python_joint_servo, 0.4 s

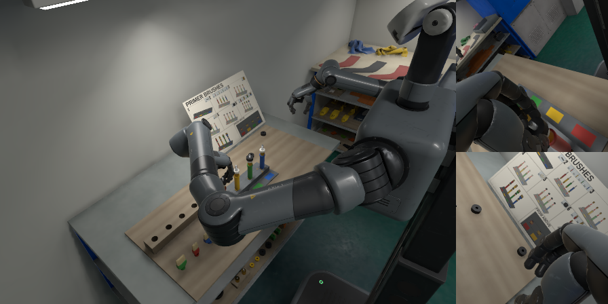R joints -17 61 13 126 64 -65 1, 472 -391 175, 0 0 -100, 94 35 0, 34, tips 17 21 124, 26 72 125, 6 72 124, -13 40 66. L joints 55 58 -55 96 114 -81 -77, 518 145 155, 0 -1 -100, 50 86 -1, 16, tips 21 -30 123, 25 -67 125, 6 -58 123, -13 -40 61. Torso joints 750. Camera 37 711 875, 48 -61 -63, -81 -58 -6
right.servo_j([-0.294, 1.062, 0.234, 2.199, 1.124, -1.135, 0.011])
right.gripper.move(0.034)
right.move_thumb(0.017, 0.021, 0.124)
right.move_index(0.026, 0.072, 0.125)
right.move_middle(0.006, 0.072, 0.124)
right.move_ring(-0.013, 0.040, 0.066)
left.servo_j([0.968, 1.012, -0.952, 1.675, 1.986, -1.412, -1.351])
left.gripper.move(0.016)
left.move_thumb(0.021, -0.030, 0.123)
left.move_index(0.025, -0.067, 0.125)
left.move_middle(0.006, -0.058, 0.123)
left.move_ring(-0.013, -0.040, 0.061)
torso.move(0.750)

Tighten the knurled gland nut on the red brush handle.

right.servo_j([-0.300, 1.060, 0.239, 2.204, 1.124, -1.135, 0.010])
right.move_thumb(0.017, 0.022, 0.123)
right.move_index(0.026, 0.073, 0.125)
left.servo_j([0.994, 0.969, -0.960, 1.631, 1.993, -1.511, -1.464])
left.gripper.move(0.000)
left.move_thumb(0.019, -0.061, 0.110)
left.move_index(0.024, -0.048, 0.118)
left.move_middle(0.006, -0.048, 0.118)
left.move_ring(-0.013, -0.041, 0.058)
